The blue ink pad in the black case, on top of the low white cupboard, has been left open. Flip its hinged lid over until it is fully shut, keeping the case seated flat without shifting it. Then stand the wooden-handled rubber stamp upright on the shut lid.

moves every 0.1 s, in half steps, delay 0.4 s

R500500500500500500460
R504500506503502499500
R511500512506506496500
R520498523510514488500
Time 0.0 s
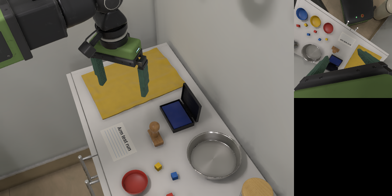C547 R470645391500600500409500540110e448578379

R531496533516520484500
R542494541519524479500
R547490542522528478500
R549486543522528476500
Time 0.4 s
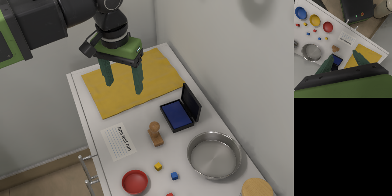C547 R472645393503600503410501544070e448578379

R552482542522528476500
R553478538522528476500
R555474532524530476500
R554470528524530476500
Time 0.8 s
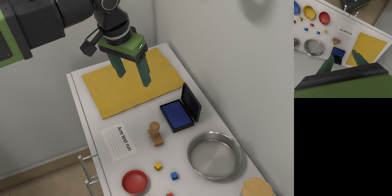C547 R479643400517598513419506558070e446578379

R553468525524530476500
R552464521522528476500
R553460517522528476500
R553458513523528474500
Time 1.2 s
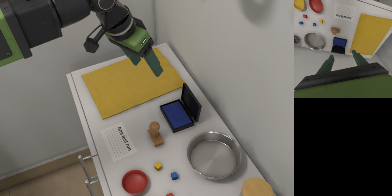C547 R489639406533592522431508572070e445578379

R549456510523528474500
R546456506521528475500
R541458503519524479500
R534464498516520484500
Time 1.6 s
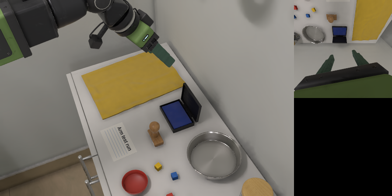C547 R498633409550583526446506584070e443578379

R524472497513514487500
R513482498507510492500
R506490500
hold
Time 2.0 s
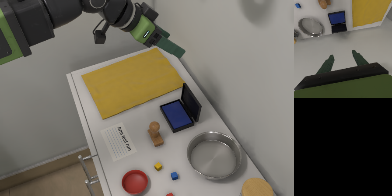C547 R506626410565571527461501592070e441578379

hold
hold
R500502500
R500508500e501508498
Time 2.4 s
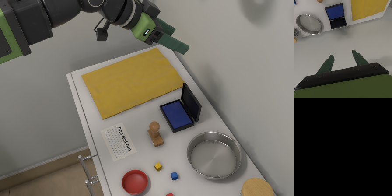C547 R507624410568569526464500593070e441578380

R500518500e501518498
R500532500e499532497
R500544500e501544498
R500556500e504550499
R500566500e508554502
R500568500e506556502
